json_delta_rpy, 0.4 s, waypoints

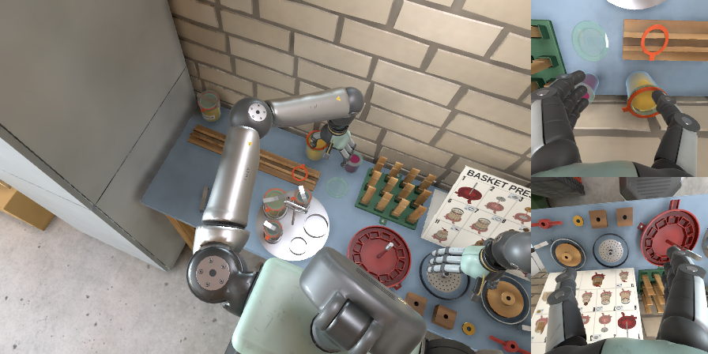R 351 -291 267, -1 0 -100, 0 100 0, 126, tips 0 -75 145, 23 74 147, 0 74 147, -23 74 147. L 623 143 127, 0 1 -100, 6 100 1, 97, tips 0 59 145, 23 -56 146, 0 -56 146, -23 -56 146. Base. Camera -22 76 1291, 37 18 -91, 41 -91 -1

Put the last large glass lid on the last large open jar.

{"right": {"position": {"x": 0.2, "y": -0.1, "z": 0.4}}, "left": {"position": {"x": -36.9, "y": -39.1, "z": -11.1}, "rotation": {"roll": -0.5, "pitch": 0.3, "yaw": -28.1}, "grip": 0.75, "thumb": {"thumb_x": 0.0, "thumb_y": -2.5, "thumb_z": 0.0}, "index": {"index_x": 0.0, "index_y": 1.9, "index_z": 0.0}, "middle": {"middle_x": 0.0, "middle_y": 0.4, "middle_z": 0.0}, "ring": {"ring_x": 0.0, "ring_y": 0.2, "ring_z": 0.1}}}
